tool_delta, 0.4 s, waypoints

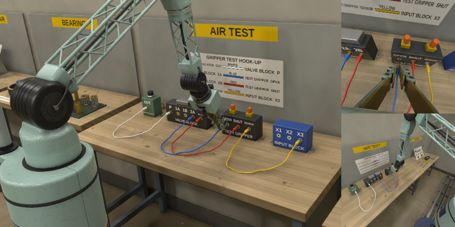R 157 826 1789, 34 83 44, 78 1 -63, 12. Base. Camera 909, -4 38 92, 99 10 0

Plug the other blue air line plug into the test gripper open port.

R504500502500500500488 B500500500
